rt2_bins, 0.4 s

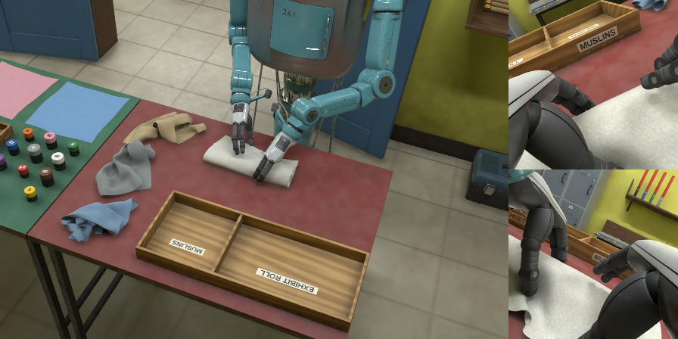R 469 -67 797, 44 35 -83, 89 -5 46, 96, tips 16 -6 123, 21 106 124, 4 106 125. L 528 5 780, 0 -37 -93, -100 6 -2, 70, tips 16 -4 125, 21 -88 126, 5 -89 125. Base. Camera 1761 282 2025, -69 -17 -70, -29 95 6

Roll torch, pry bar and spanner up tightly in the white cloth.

0 133 125 142 128 129 127 0 129 125 128 128 128 128 128 128 128 128 128 128 128 128 128 79 128 128 128 128 128 128 128 128 128 128 128 128
